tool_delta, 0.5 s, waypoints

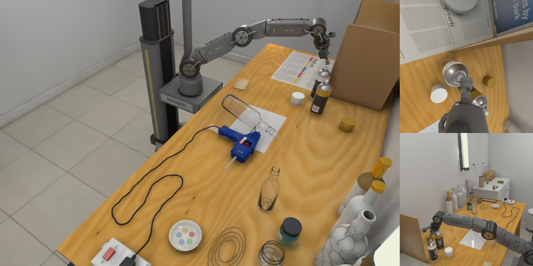R 644 689 1271, 47 88 -11, 73 -45 -51, 40. Base. Camera 902, 0 67 74, 100 0 0

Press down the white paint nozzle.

R498498532500500500500
